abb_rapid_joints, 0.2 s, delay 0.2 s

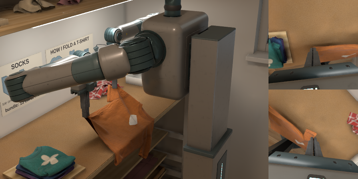R joints 79 46 -88 132 -101 91 57, 452 -191 185, 0 0 -100, 48 -87 0, 4. L joints 72 29 -89 127 -107 93 97, 436 78 141, -1 0 -100, -1 -100 0, 2. Torso joints 798. Base. Camera -542 1322 892, 47 -80 -37, -87 -50 -1
T_ROB_R: MoveAbsJ [78.6,45.6,-88.2,131.6,-100.6,90.7,56.8], vmax, fine, tool0;
T_ROB_R: g_MoveTo 3.6;
T_ROB_L: MoveAbsJ [72.1,28.7,-89.0,127.1,-107.3,93.3,97.0], vmax, fine, tool0;
T_ROB_L: g_MoveTo 1.9;
Set_torso [797.9];
Set_base [0.0,0.0,0.0];

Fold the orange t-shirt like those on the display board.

T_ROB_R: MoveAbsJ [78.5,45.5,-88.3,131.1,-100.6,90.6,56.4], vmax, fine, tool0;
T_ROB_R: g_MoveTo 5.9;
T_ROB_L: MoveAbsJ [72.1,28.6,-89.2,126.7,-107.5,93.4,96.9], vmax, fine, tool0;
T_ROB_L: g_MoveTo 0.0;
Set_base [-1.4,0.0,0.0];
